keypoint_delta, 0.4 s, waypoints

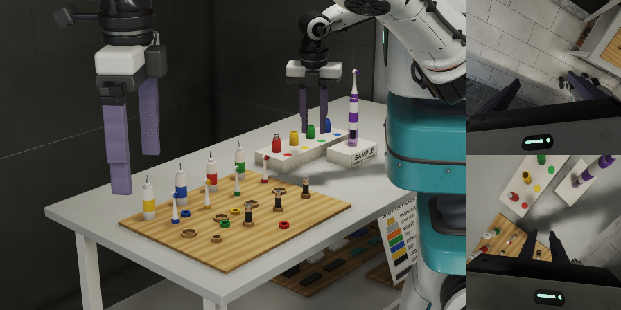R 185 629 1811, 2 100 8, 97 0 -22, 32. L -135 377 954, 0 100 0, 17 0 99, 128. Base. Camera 769, -1 36 93, 100 2 0

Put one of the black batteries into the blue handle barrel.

R475533390499501499498501497 L500500500 B500500500
